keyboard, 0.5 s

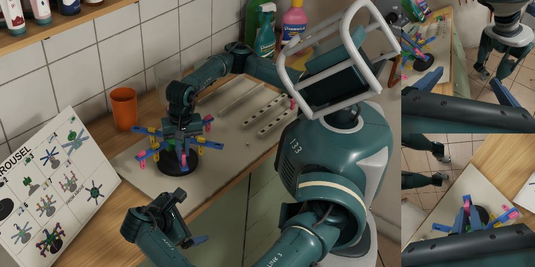R -55 915 1041, 1 100 1, -98 1 -20, 11. L -27 906 781, 53 59 61, 48 38 -79, 110. Base. Camera 1091, 0 63 78, 100 0 0

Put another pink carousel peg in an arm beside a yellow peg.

R> d7 f20 w2 q3 x11
